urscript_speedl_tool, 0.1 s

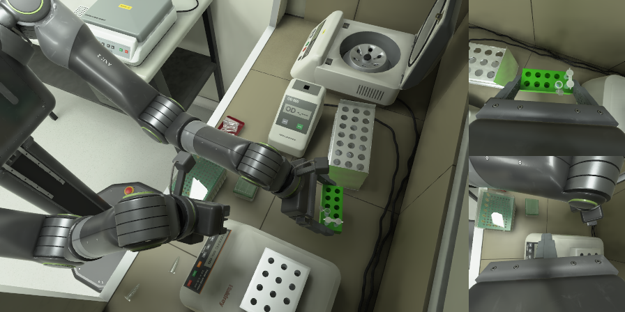R -73 587 212, 42 84 36, 90 -31 -32, 0. L 143 674 245, 68 72 -14, -19 -1 -98, 100. Camera 782, -7 87 49, 100 9 0

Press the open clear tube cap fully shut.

speedl(in_tool([0.032, 0.025, -0.006, 0.03, 0.01, -0.03]), a=5) # right
rq_move(254) # right
speedl(in_tool([-0.024, -0.010, -0.087, -0.42, -0.02, 0.50]), a=5) # left
rq_move(46) # left
